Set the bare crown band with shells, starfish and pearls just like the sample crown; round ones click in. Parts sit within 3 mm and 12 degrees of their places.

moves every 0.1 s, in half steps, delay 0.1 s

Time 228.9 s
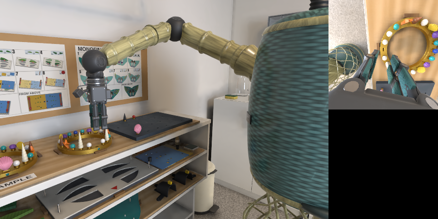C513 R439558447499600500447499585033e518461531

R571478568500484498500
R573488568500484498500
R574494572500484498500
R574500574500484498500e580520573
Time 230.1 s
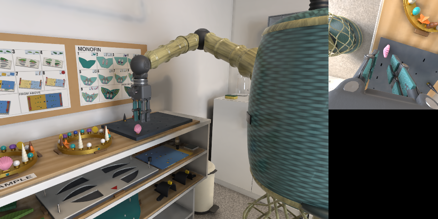C513 R473564480500600500427500568033e554470563

R500506500
hold
R500500498
hold
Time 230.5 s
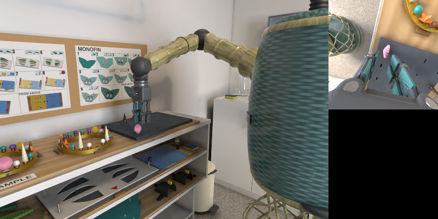C513 R473565480500600500427500568033e554470563

hold
R496514498
R494526496
R496530496
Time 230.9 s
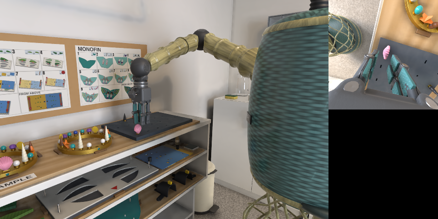C513 R473567480500600500427500568033e553471563

R498524496
R500516498
R500508498
hold
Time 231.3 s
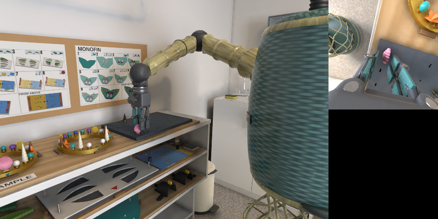C513 R472572479500600500427500568033e550472562

hold
R500500500500500500466
hold
hold
hold
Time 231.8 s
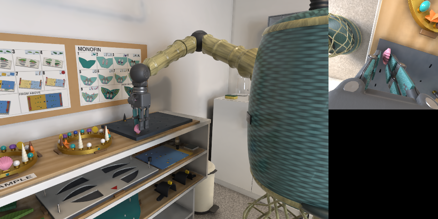C513 R472572479500600500427500568012e550472562

hold
hold
R500476498
R496454494
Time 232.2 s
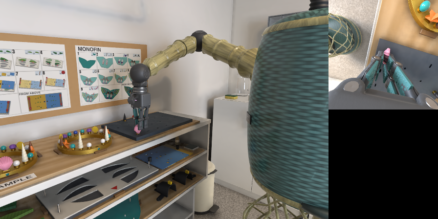C513 R472570479500600500427500568010e551472562

R478442474
R456444452e455470462
R435460437502502498500e430474446
R428476428
